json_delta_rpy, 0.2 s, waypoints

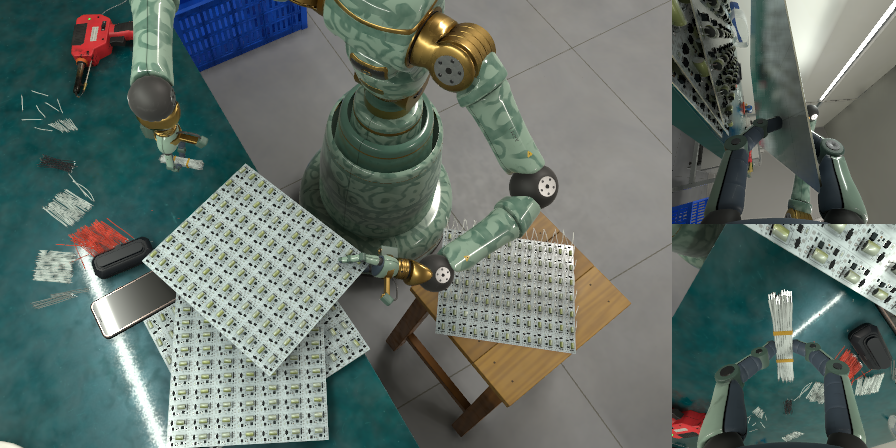R 501 -131 866, 0 0 -100, 91 41 0, 8, tips 0 -9 96, 0 9 96. L 474 196 820, 55 -78 31, -18 25 95, 0, tips 0 3 95, 0 -5 95. Camera 777 395 1738, -35 -24 -91, -58 81 0

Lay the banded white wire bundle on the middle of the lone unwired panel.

{"right": {"position": {"x": -17.3, "y": -29.1, "z": 8.7}, "rotation": {"roll": 0.0, "pitch": 0.1, "yaw": 9.3}, "grip": 0.00, "thumb": {"thumb_x": 0.0, "thumb_y": 11.9, "thumb_z": -5.9}, "index": {"index_x": 0.0, "index_y": -17.1, "index_z": -9.0}}, "left": {"position": {"x": -22.7, "y": -51.2, "z": -0.7}, "rotation": {"roll": -0.6, "pitch": 0.0, "yaw": -0.8}, "thumb": {"thumb_x": 0.0, "thumb_y": -21.7, "thumb_z": -17.9}, "index": {"index_x": 0.0, "index_y": 32.8, "index_z": -28.0}}}
